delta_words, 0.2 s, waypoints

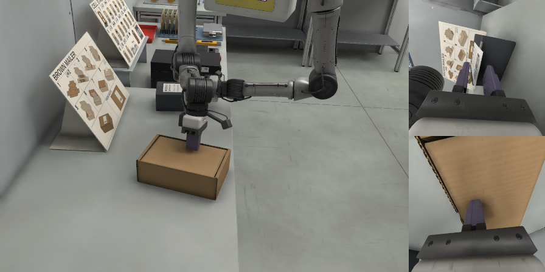R -2 672 1009, -6 98 -20, -29 -21 -94, 0. L -15 686 1437, -98 10 15, 10 99 0, 30. Base. Camera 762, 3 53 85, 100 -5 0

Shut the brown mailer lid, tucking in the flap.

R up 3 away 1 tipaway 0 open 1 L right 1 away 1 tipaway 0 close 28 B500500500
